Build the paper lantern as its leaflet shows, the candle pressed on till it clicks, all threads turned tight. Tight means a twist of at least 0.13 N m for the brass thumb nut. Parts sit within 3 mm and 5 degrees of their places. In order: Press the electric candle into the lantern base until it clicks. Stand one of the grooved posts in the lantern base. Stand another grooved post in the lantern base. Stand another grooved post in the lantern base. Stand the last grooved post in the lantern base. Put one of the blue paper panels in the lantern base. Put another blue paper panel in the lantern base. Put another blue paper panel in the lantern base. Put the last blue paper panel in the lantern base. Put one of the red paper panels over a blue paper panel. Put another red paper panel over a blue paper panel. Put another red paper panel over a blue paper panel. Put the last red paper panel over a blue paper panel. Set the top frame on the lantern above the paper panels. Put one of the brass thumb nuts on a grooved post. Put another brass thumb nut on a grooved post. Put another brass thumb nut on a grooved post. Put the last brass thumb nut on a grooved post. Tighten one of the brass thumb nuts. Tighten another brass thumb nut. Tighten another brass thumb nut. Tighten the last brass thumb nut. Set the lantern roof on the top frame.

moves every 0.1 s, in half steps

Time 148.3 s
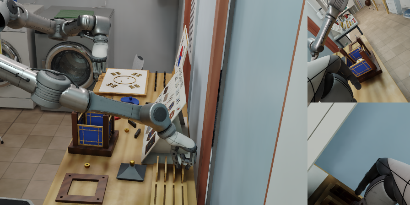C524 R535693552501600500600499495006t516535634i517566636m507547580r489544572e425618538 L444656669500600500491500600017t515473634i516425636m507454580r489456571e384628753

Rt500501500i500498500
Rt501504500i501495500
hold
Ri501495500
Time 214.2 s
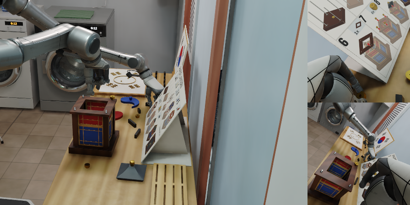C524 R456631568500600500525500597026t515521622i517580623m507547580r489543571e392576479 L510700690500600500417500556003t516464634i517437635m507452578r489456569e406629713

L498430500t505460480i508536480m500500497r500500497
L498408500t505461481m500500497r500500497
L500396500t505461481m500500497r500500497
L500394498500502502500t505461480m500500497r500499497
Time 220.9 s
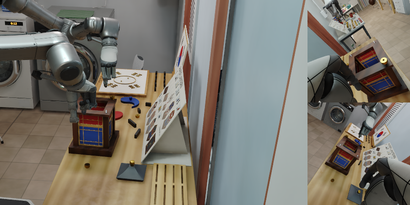C524 R452631518500600500526500597026t515521622i517580623m507547580r489543571e367566465 L459652643499600500486500599014t515471634i516428635m507454577r489457571e400622729

L571540563502480500500m500500502
L565554559502482498500m500500502
L559568553500482498500m500500502e488518495
L552576550500484498500m500499502e489522489
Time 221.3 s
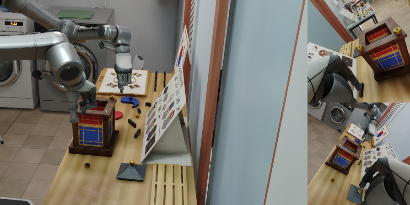C524 R452631518500600500526500597026t515521622i517580623m507547580r489543571e367567465 L473664655498600499473500596014t515471634i516428635m507454579r489457571e399623729

L552578548502486498500e495518484
L550580546502486498500
L550582546502484498500
L548582544502486496500
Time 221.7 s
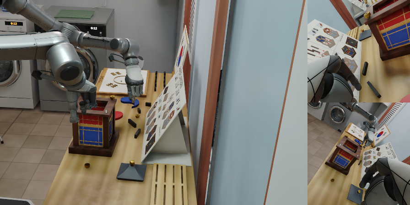C524 R452631518500600500526500597026t515521622i517580623m507547580r489543571e367566465 L484679665498600500463500593015t515471634i516428635m507453580r489457571e399627725

L542582538502488496500
L529574529502490498500
L513556513
L502534502
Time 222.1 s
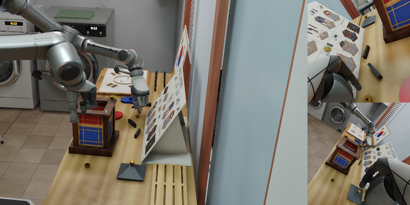C524 R452631518500600500526500597026t515521622i517580623m507547580r489543571e367566465 L491695671499600500457500590015t515471634i516428635m507453580r489457571e401629720

L498516498
L498504500500500498500
hold
hold
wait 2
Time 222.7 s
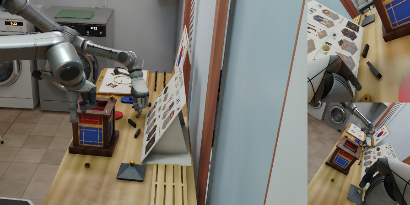C524 R452631518500600500526500597026t515521622i517580623m507547580r489543571e367566465 L491696671500600500457500590015t515471634i516428635m507453580r489457571e401630719

hold
R498500502
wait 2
L498502500
L498512500
L498524500
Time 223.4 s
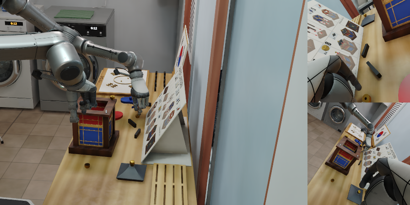C524 R452631518500600500526500597026t515521622i517580623m507547580r489543571e367566465 L491697671500600500457500590015t515471634i516428635m507453580r489457571e401630719

L498528500
L498524500
L498514500
L498506500
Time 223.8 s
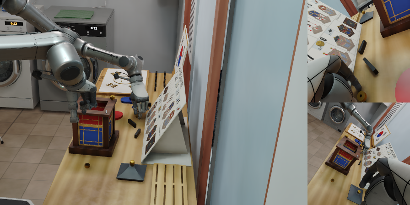C524 R452631518500600500526500597026t515521622i517580623m507547580r489543571e367566465 L491702671500600500457500590015t515471634i516428635m507453580r489457571e401631717

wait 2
Li500501500
Lt501496500i500504500
hold
Li500504500
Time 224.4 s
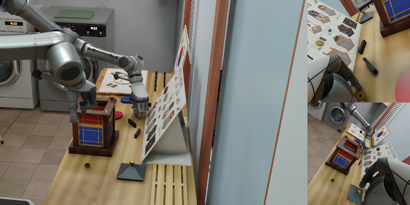C524 R452631518500600500526500597026t515521622i517580623m507547580r489543571e367566465 L491702671500600500457500590010t515468634i517431635m507453580r489457571e401631716

Lt500497500i500505500
hold
Lt500497500i500505500
L498498502t500501500i500501500
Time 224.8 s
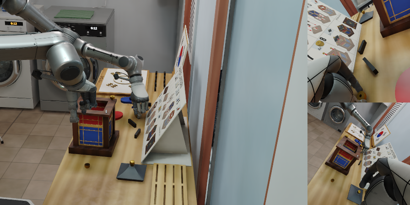C524 R452631518500600500526500597026t515521622i517580623m507547580r489543571e367566465 L491702671500600500457500590007t516466634i517434636m507453580r489457571e401631716

L498482500t501486496i503515495m500500499r500500499
L496464496500498500500t503471488i506529486m500500496r500500497
L489444479500490500500t505460481i508537479
L482428455500484500500t505462481m500500496r500500497
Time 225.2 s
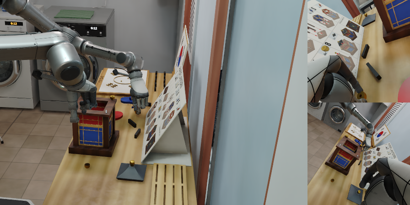C524 R452631518500600500526500597026t515521622i517580623m507547580r489543571e367567465 L490695669500600500454500589003t516465633i517437635m507453577r489457569e399631720

L477422441500480500500t505462481i508536479m500500497r500500497
L475424435500476500500t505462481m500500497r500500497
L475424433498474500500t505462481i508537479m500500497r500500497
L475424433498474500500t505462481m500500497r500499497
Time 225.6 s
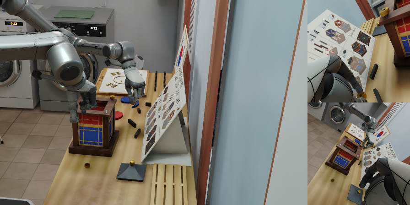C524 R452631518500600500526500597026t515521622i517580623m507547580r489543571e367567465 L486679657500600501441500581003t516464633i517437635m507453574r489457566e396633720

L475426433500476500500t505462481m500500497r500499497
L475426433500476500500t505462481m500500497r500499497
L475428429500474500500t505462481m500500497r500499498
L472432427500474500500t505462481m500499498
